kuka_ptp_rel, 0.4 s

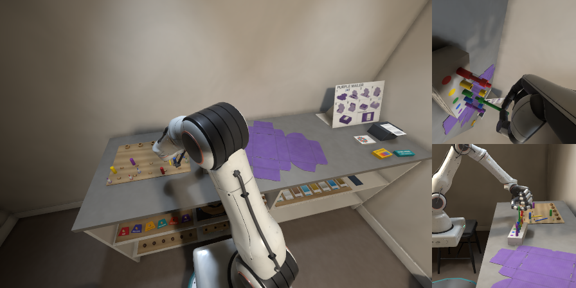R joints -27 26 110 -109 106 22, 552 -45 977, -33 -91 -25, 94 -34 0, 0, tips 24 55 155, 27 77 157, 9 63 92, -15 60 81, -31 58 74. Torso joints 448. Base. Camera 22 138 1519, 70 -17 -69, -24 -97 0

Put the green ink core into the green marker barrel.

PTP_REL {A1 0.11, A2 3.21, A3 0.16, A4 0.37, A5 -1.27, A6 3.85}
